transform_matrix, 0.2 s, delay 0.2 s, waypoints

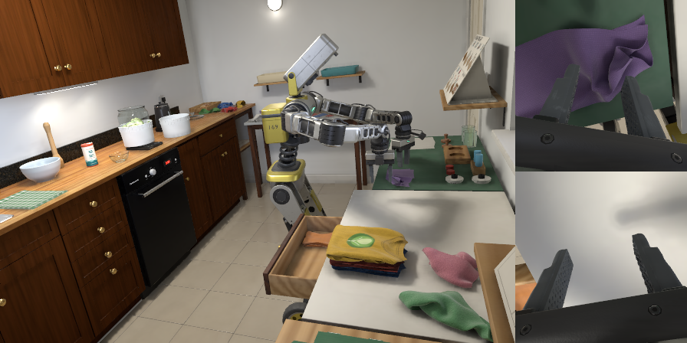R 398 -225 897, 1 0 -100, 99 -10 1, 60. L 503 -17 893, -1 -1 -100, -61 -79 2, 42. Base. Camera 364 -1817 1501, -28 91 -31, 96 25 -14
right matrix: 0.100 0.995 0.006 0.398 0.995 -0.100 0.001 -0.225 0.002 0.006 -1.000 0.897; gripper: 0.060
left matrix: 0.790 -0.612 -0.013 0.503 -0.613 -0.790 -0.013 -0.017 -0.002 0.018 -1.000 0.893; gripper: 0.042
base: 0.000 0.000 0.000

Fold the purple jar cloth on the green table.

right matrix: 0.101 0.995 0.004 0.398 0.995 -0.101 -0.001 -0.225 0.000 0.004 -1.000 0.897
left matrix: 0.612 -0.791 -0.006 0.512 -0.791 -0.612 0.003 0.027 -0.007 0.003 -1.000 0.898; gripper: 0.045
